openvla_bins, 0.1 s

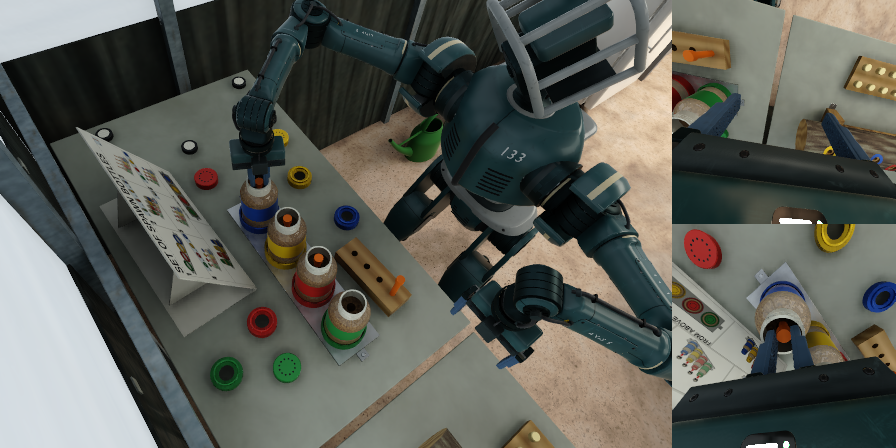R -177 -102 1010, -12 51 85, 97 -12 20, 19. L 263 203 801, -12 51 85, 59 72 -36, 110. Base. Camera 996, 12 -52 -85

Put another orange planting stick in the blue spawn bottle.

128 128 128 128 128 128 79 128 128 128 128 128 128 255 128 128 128
